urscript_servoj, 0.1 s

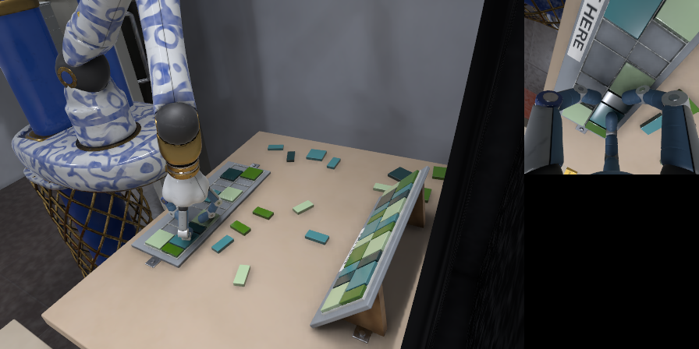R joints -14 40 -31 126 32 33 -42, 373 -81 19, -17 0 -99, 99 1 -17, 32, tips 0 -24 132, 21 12 133, -21 12 133. Torso joints 596. Base. Camera 865 -470 523, -50 67 -55, 84 53 -12
servoj([-0.2401, 0.6921, -0.5356, 2.1917, 0.5592, 0.5803, -0.7327])
rq_move(197)
set_thumb([0.000, -0.024, 0.132])
set_index([0.021, 0.012, 0.133])
set_middle([-0.021, 0.012, 0.133])
set_torso([0.596])
set_base([0.000, 0.000, 0.0000])

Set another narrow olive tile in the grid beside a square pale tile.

servoj([-0.2662, 0.6643, -0.5589, 2.1935, 0.5426, 0.6000, -0.7036])
rq_move(187)
set_thumb([0.000, -0.027, 0.132])
set_index([0.024, 0.013, 0.133])
set_middle([-0.023, 0.014, 0.133])
set_base([0.000, 0.000, -0.0003])
